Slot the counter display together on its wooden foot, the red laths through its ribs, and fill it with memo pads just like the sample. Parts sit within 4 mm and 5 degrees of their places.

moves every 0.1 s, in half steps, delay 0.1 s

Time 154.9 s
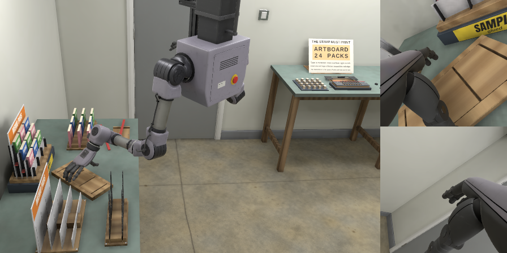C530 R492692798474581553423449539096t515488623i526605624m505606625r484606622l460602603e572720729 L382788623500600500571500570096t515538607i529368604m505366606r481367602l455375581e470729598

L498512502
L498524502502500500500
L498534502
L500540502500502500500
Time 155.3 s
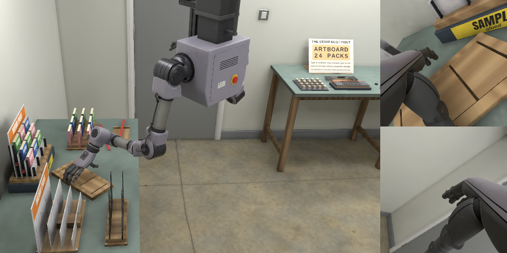C530 R492692798474580554423449539096t515488623i526605624m505606625r484606622l460602603e572720729 L382791623500600500571500570096t515538607i529368604m505366606r481367602l455375581e469729599

L502538500500508500500
L502530500500516500500
L504516501500528500500
L509504506500538500500
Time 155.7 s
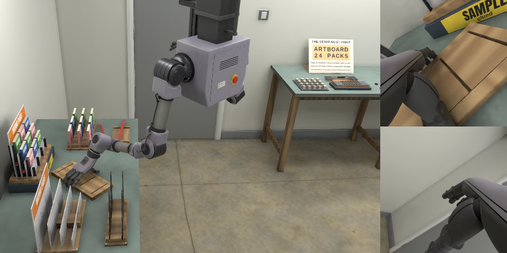C530 R492692798474581553423449539096t515488623i526605624m505606625r484606622l460602603e572720729 L382799624500600500577500564096t515538607i529367603m505366606r481367602l455375581e470729600

L524502514500538500500i500502502
L535502522500538500500i500503503
L538502527502536500500i499504504
L540502529502536500500i499506505
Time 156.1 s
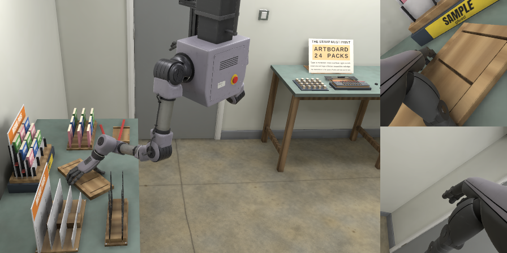C530 R492692798474581553423449539096t515488623i526605624m505606625r484606622l460602603e572720729 L387798627500600500592500540096t516538607i529364601m505366606r481367602l455375581e476729595

L540502529500536500500
L538502527500536500500t498500500i499507505
L537504524500538500500i499507505
L537504524502540500500i499508506
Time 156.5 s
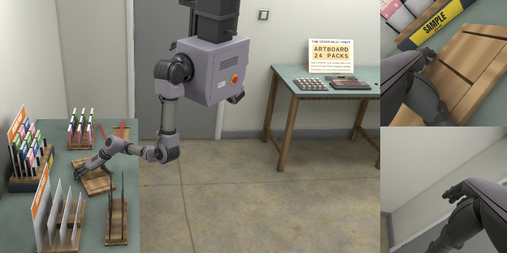C530 R492692798474581553423449539096t515488623i526605624m505606625r484606622l460602603e572720729 L395798633500600500599500515096t516538607i529365602m505366606r481367602l455375581e484729593

L531504519502544500500
L528504515500548500500t497500500i499508506
L517504507500550500500i499509506
R500500500 L510502502500548500500
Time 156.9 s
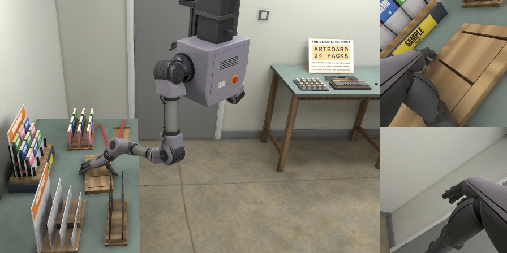C530 R492692798474581553423449539096t515488623i526605624m505606625r484606622l460602603e572720729 L401798637500600500599500483096t517538607i529365603m505366606r481367602l455375581e490729589

L505496497500536500500i499510507
L502488498500522500500t496500500
L500472498500506500500
L500458500500496498500t498500499
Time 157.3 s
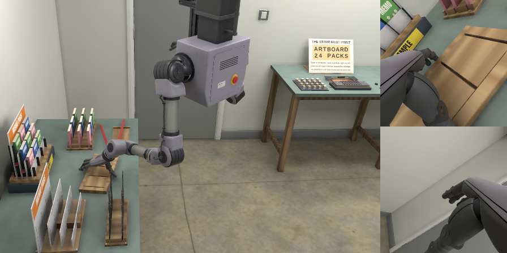C530 R492692798474581553423449539096t515488623i526605624m505606625r484606622l460602603e572720729 L402796637500600500593500463096t514537607i529372608m505366606r481367602l455375581e489727584

L502452500500492498500t501501499i500501500
L500458500500490500500t502501499i501494496
L498476500i501493495
hold
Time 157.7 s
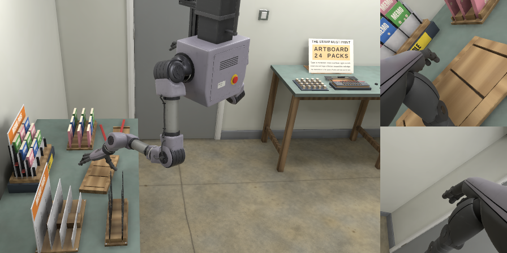C530 R492692798474580553423449539096t515488623i526605624m505606625r484606622l460602603e572720729 L402787637500600500595500468096t514538607i529372607m505366606r481367602l455375581e490727582

hold
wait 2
Lt500498502i500503504m500501501
Lt500491508i499510511m500508507r500504504l500502502
Lt500483513i498517515m500517514r501510510l502507509
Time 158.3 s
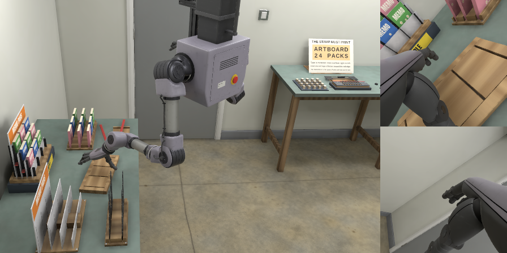C530 R492692798474581554423449539096t515488623i526605624m505606625r484606622l460602603e572720729 L402787637500600500595500468096t515537607i529369605m505367606r481367602l455375581e490727582

Lt500479513i497522515m500519515r502519516l503515516
Lm500519512r502521515l504517517
Lt500490504i499510505m500512507
Lr501509505
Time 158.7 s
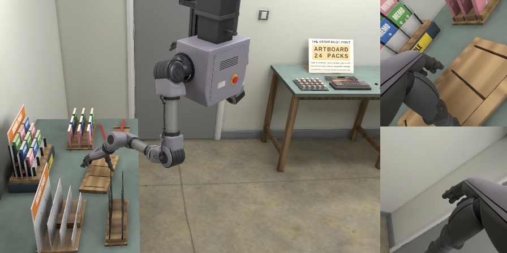C530 R492692798474581553423449539096t515488623i526605624m505606625r484606622l460602603e572720729 L402787637500600500595500468096t515517621i526390623m505387622r483385617l458388597e490727582

Ll501504503
L502498500500502500500t500497501i500501500m500503500r500504501l501505503
L505492493500512500500t500494502i500504501m500506500r501506500l501507504
L509488481500524500500t500491501i499507500m500509500r501509500l502507504
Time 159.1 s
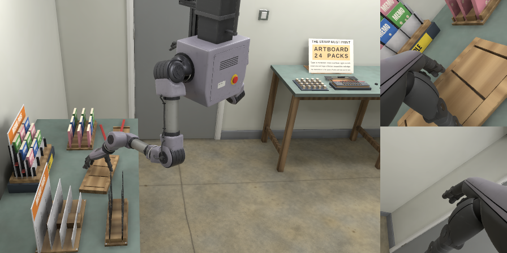C530 R492692798474581553423449539096t515488623i526605624m505606625r484606622l460602603e572720729 L402786637500600500595500468096t515511623i526396625m505394625r484394622l460397602e490726581

L516482466500540500500t500489501i499507500m500510500r501510500l502508504
L523478457500556500500t500489500i499507499m500510500r501510500
L528482452502562500500t500490499i499507499m500510500r501510500l501507503
L531486450502562500500t500490500i499509500m500511500r501510500l502507502
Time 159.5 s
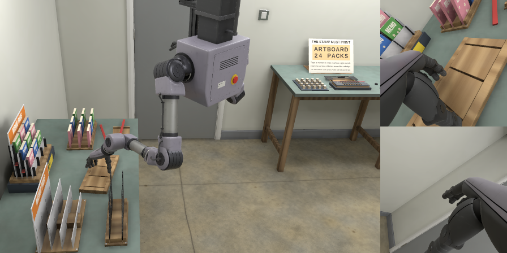C530 R492692798474581553423449539096t515488623i526605624m505606625r484606622l460602603e572720729 L405783631500600499582500442078t515499625i525407626m505406625r485406622l462406607e487720566

L527492460500546498500t500490500i499510500m500511500r501511500l502509502
L518496475500532498500t500490500i499510500m500511500r501511500l502510500
L510498489t500490500i499510500m500511500r501511500l502510500
Lt500491500i499510500m500511500r501511500l502510500
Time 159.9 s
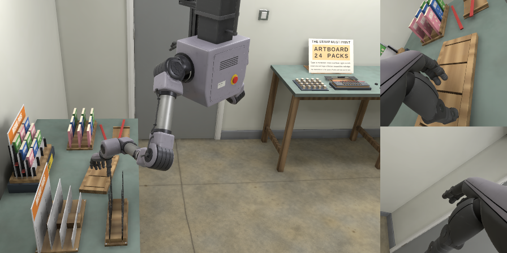C530 R492692798474581553423449539096t515488623i526605624m505606625r484606622l460602603e572720729 L411781622499600500556500417053t515487625i524419626m505419625r486420622l464417610e478706547

L500500498t500491500i499511500m500511500r501511500l502509500
L500500498500502500500t500490500i499511500m500511500l502510500
Lt500491500i499506500m500505500r501506500l502510500
Lt500496500i499506500m500504500r500504500l501505500
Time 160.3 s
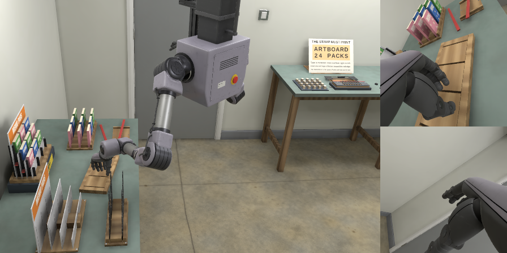C530 R492692798474580554423449539096t515488623i526605624m505606625r484606622l460602603e572720729 L411781622500600500554500416028t515475625i522432626m505434626r487433622l467430609e477705546

Li500502500m500501500l501503500
Lt500491497i499507498m500504499
R500494500e500494500 L500494500t500499500i500501500m500501500e500494502
R500484500e500484500 L500484502t500499500e500484502
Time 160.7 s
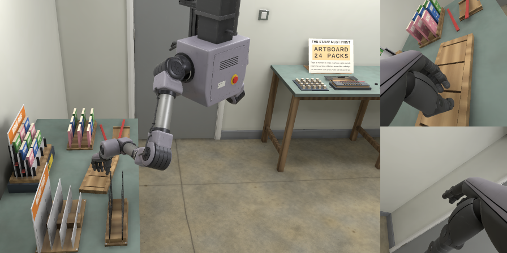C530 R492692798474580553423449539096t515488623i526605624m505606625r484606622l460602603e572720729 L411781621500600500553500416017t515469624i522438625m505437625r488437622l468436610e477704546

R500472500e500472500 L500474502t500503501e500474502
R500464500e500464500 L500464500i500499500e500464500
R500456500e499458504 L500456500e497456495
R500448500e497456508 L500448500e493450493
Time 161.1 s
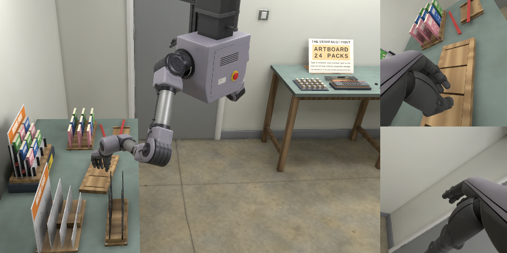C530 R492686798474580554423449539096t515488623i526605624m505606625r484606622l460602603e572714729 L411775622500600500553500416016t515469624i522438626m505438625r488437622l468436610e476699546

R500454500e497458504 L500454500e497454495
R500462500e500460500 L500462500e500460500
R500462500e500460500 L500462500e500460500
R500460500e500460498 L500460500e500460500
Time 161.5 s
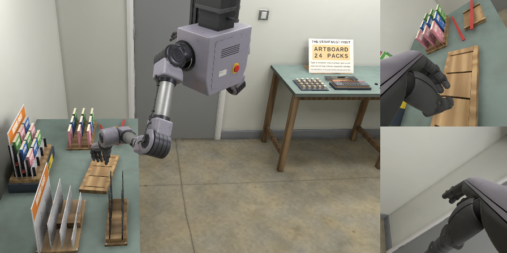C530 R492676798474581553423449539096t515488623i526605624m505606625r484606622l460602603e572705730 L411765622500600500553500416016t515469624i522437626m505438625r488437622l468436610e476689545

R500462500e500460498 L500462500e500460500
R500458500e500458500 L500458500e498458500
R500460500e502458500 L500460500e500458500
R500460500e502460500 L500460500e500460500
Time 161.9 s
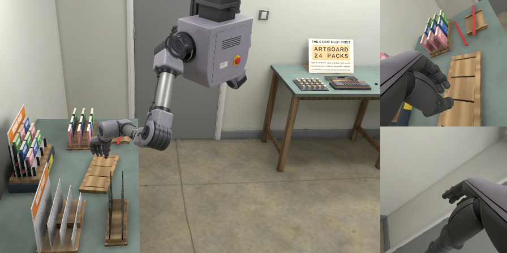C530 R492667798474581553423449539096t515488623i526605624m505606625r484606622l460602603e571696730 L411756622500600500553500416016t515469624i522437626m505438625r488437622l468436610e476680545

R500460500e500460500 L500460500e500460500
R500458500e500458500 L500460500e500458500
R500460500e500460498 L500462500e500460500
R500464500e500460498 L500462500e500460500
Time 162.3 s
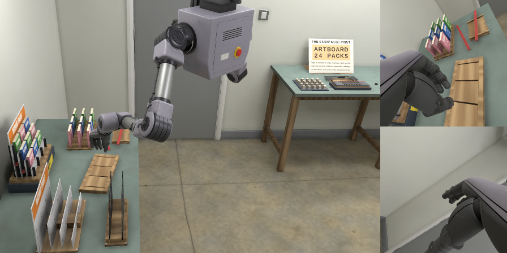C530 R492658798474580553423449539096t515488623i526605624m505606625r484606622l460602603e572687730 L411747622500600500553500415016t515469624i522437626m505438625r488437622l468436610e476671545

R500464500e500460498 L500462500e500460500
R500460500e500458500 L500458500e500458500
R500458500e500458500 L500460500e500458500
R500462500e502460498 L500462500e502462502
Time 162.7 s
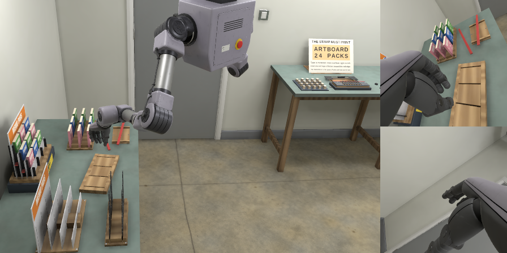C530 R492650798474581553423449539096t515488623i526605624m505606625r484606622l460602603e572679730 L411738622500600500554500416016t515469624i522437626m505438625r488437622l468436610e476663545

R500470500e503462492 L500470500e505466507
R500480500e503472492 L500480500e505478507
hold
hold
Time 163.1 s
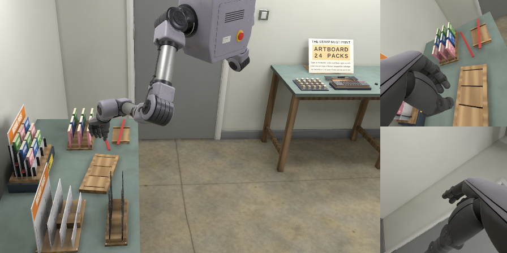C530 R492643798474581553423449539096t515488623i526605624m505606625r484606622l460602603e572671729 L411732622500600500554500416016t515469624i522437626m505438625r488437622l468436610e477656546

hold
hold
hold
L505500493500510500500
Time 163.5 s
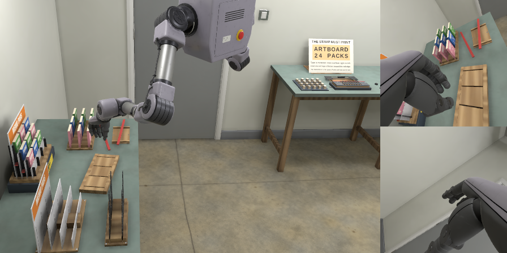C530 R492643798474581553423449539096t515488623i526605624m505606625r484606622l460602603e572671729 L411732622500600500554500416016t515469624i522437626m505438625r488437622l468436610e477656546

L509502481500522500500
L518504466502538500500
L526506456502552498500
L530504444500560498500
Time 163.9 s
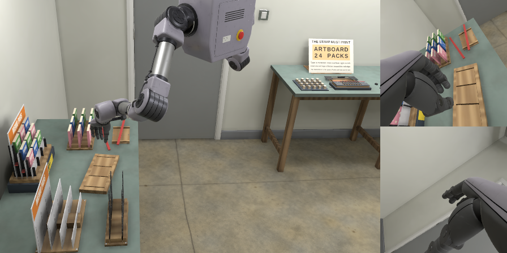C530 R492643798474581553423449539096t515488623i526605624m505606625r484606622l460602603e572671729 L414732617499600501534501406016t515469624i522437626m505438625r488437622l468436610e471649541

L532504440500562500500
L537504433500564498500
L538504431500562498500
L536502429500562498500
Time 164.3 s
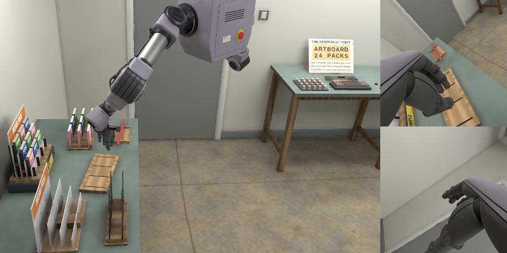C530 R492643798474581553423449539096t515488623i526605624m505606625r484606622l460602603e572671729 L422734603499600501488501401016t515469624i522437626m505438625r488437622l468436610e453629534

L541502426500564498500
L539502421500564498500
L538504417500562498500
L537508411498562498500
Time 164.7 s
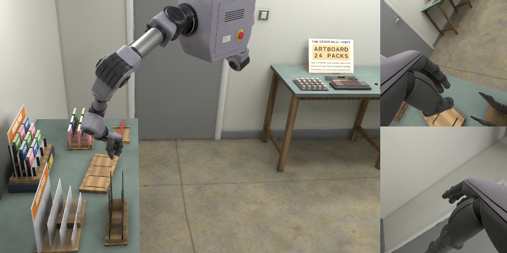C530 R492643798474581553423449539096t515488623i526605624m505606625r484606622l460602603e572671729 L430734587499600501445501417016t515469624i522437626m505438625r488437622l468436610e441618536

L538512407498564498500
L536518405498564498500
L533522398498564498500
L529526397498562500500
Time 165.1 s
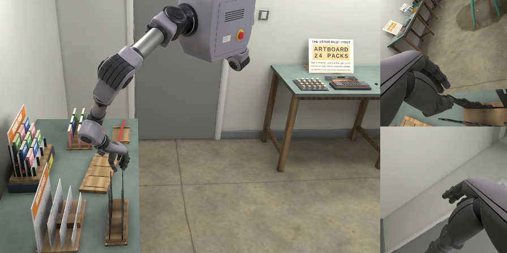C530 R492643798474581553423449539096t515488623i526605624m505606625r484606622l460602603e572671729 L438738567501600502413501451016t515469624i522437626m505438625r488437622l468436610e444618535

L525528401498558500500
L517524424498544500500
L510518449498530500500
L506510475498516500500
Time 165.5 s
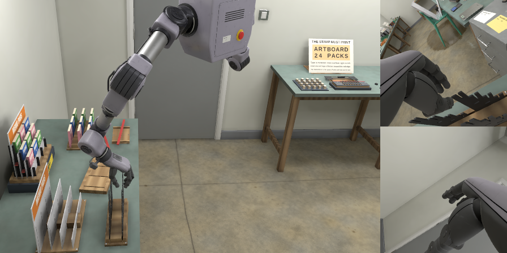C530 R492643798474581553423449539096t515488623i526605624m505606625r484606622l460602603e572671729 L442743548501600501401501486016t515469624i522437626m505438625r488437622l468436610e453625533

L503504492
hold
hold
L498508498498500502500
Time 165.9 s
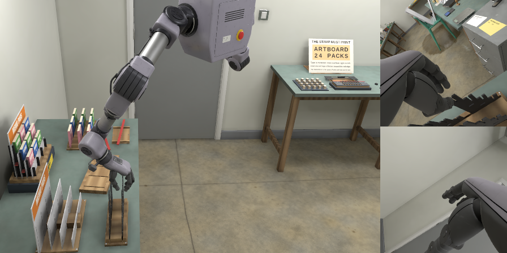C530 R492643798474581553423449539096t515488623i526605624m505606625r484606622l460602603e572671729 L443744546502600501400502491016t515469624i522437626m505438625r488437622l468436610e455627532

L497518495498502502500
L499536496
L498550498500500502500
L500558500
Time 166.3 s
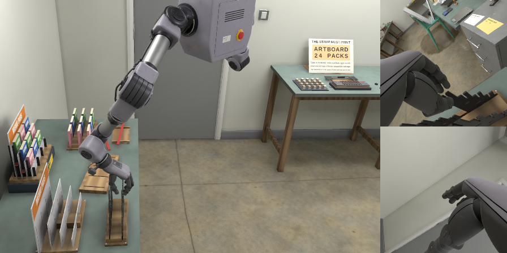C530 R492643798474581553423449539096t515488623i526605624m505606625r484606622l460602603e572671729 L442749545501600500400501492016t515469624i522437626m505438625r488437622l468436610e459633534

L500554500
L500538502
L500524500
L500510500
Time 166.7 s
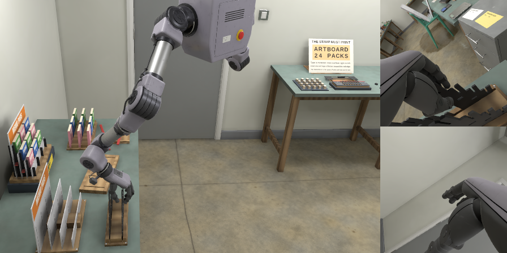C530 R492643798474580554423449539096t515488623i526605624m505606625r484606622l460602603e572671729 L442759545500600500400500491016t515469624i522437626m505438625r488437622l468436610e465647541

L500502500
hold
Lt500499500i500502500m500502500r500503500l501503500
Lt500495500i499506500m500505500r501506500l501506500
Lm500505500r501506500l501506500
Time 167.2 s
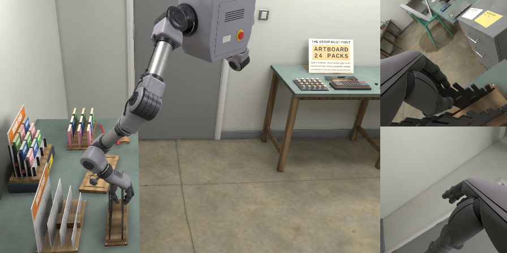C530 R492643798474581553423449539096t515488623i526605624m505606625r484606622l460602603e572671729 L442760545500600500400500492016t515469624i522438626m505438626r488437622l469437610e466648542

Lt500496500i499506500m500506500r501506499l501506500
Lt500496500i499506500m500506500r501506499l501506500
Lt500496500i499506500m500506500r501506500l501505500
Lt500496500
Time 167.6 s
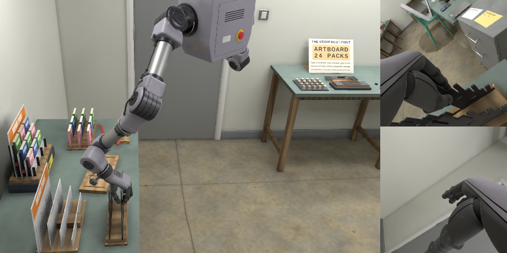C530 R492643798474581553423449539096t515488623i526605624m505606625r484606622l460602603e572671729 L442760545500600500400500492003t515464624i521445626m505445626r489445621l470445610e466648542

Lt500498499i500503499m500501499r500504500l501503500
Lt501493497i500504498m500501498r500504500l501504500
Lt501488496i500506497m500502498
Lt501488496
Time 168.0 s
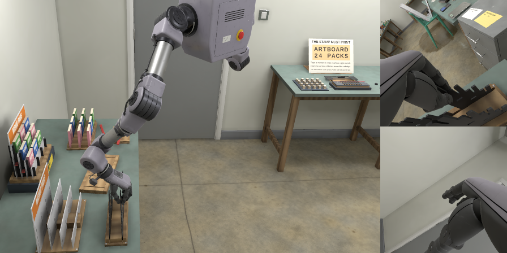C530 R492643798474581554423449539096t515488623i526605624m505606625r484606622l460602603e572671729 L442760545500600500400500492000t515463624i521448626m505447625r489451622l471449610e466648542

Li499507498m500503499
L500494500t501490497m500504499
L500486500i499508497
R500500500 L498470500m500504498
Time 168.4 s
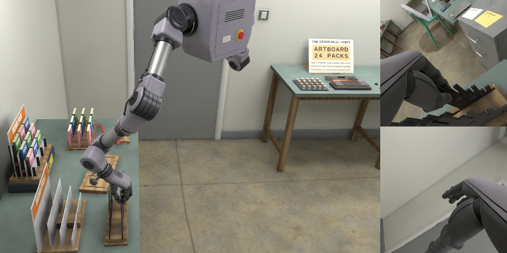C530 R492643798474580554423449539096t515488623i526605624m505606625r484606622l460602603e572671729 L442760545500600500400500491000t515461624i521447626m505447626r489452622l472451610e466648542

L500458500
L500454498
L500462500
L500478502
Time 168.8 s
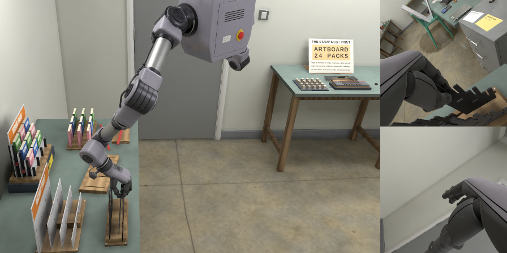C530 R492643798474581553423449539096t515488623i526605624m505606625r484606622l460602603e572671729 L442752545500600499400500492000t515461624i521448626m505448625r489453622l472451610e462638536

hold
L502500500
hold
L502500500
